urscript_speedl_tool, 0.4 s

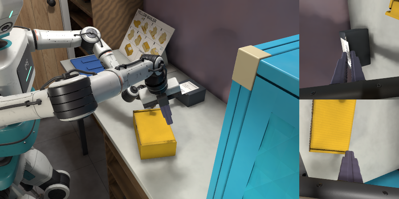R 83 613 772, 27 94 19, 93 -31 18, 0. L 142 702 1112, 81 26 53, -22 97 -14, 9. Base. Camera 780, 1 56 83, 100 -2 0

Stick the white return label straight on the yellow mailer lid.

speedl(in_tool([0.000, 0.000, 0.000, 0.00, 0.00, 0.00]), a=5) # right
rq_move(255) # right
speedl(in_tool([0.000, -0.002, -0.005, 0.00, 0.00, 0.00]), a=5) # left
rq_move(255) # left
set_base([0.000, 0.000, 0.000])
